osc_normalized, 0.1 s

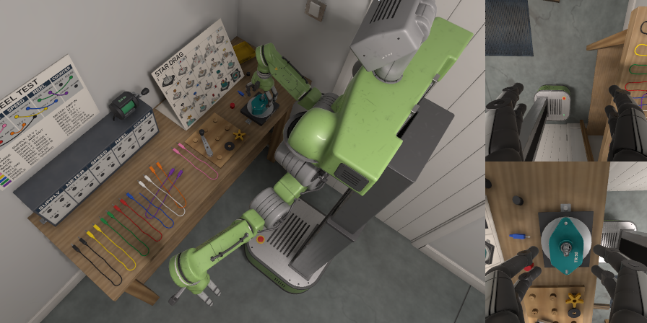R 464 -202 101, 0 0 -100, -100 -1 0, 84, tips 18 -50 147, 18 50 147, -18 50 147, -18 -50 147. L 151 567 190, 1 -1 -100, 100 0 1, 126, tips 18 74 147, 18 -74 147, -18 -74 147, -18 74 147. Base. Camera -26 639 1309, 26 -39 -88, -79 -62 4

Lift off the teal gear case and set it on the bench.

[0.003, 0.002, -0.011, 0.000, 0.000, 0.000, -0.33, 0.000, 0.000, 0.000, 0.000, 0.000, 0.000, 0.000, 0.000, 0.000, 0.000, 0.000, 0.000, 0.000, 0.000, 0.000, 0.000, 0.000, 0.000, -1.00, 0.000, 0.000, 0.000, 0.000, 0.000, 0.000, 0.000, 0.000, 0.000, 0.000, 0.000, 0.000, 0.000, 0.000, 0.000]
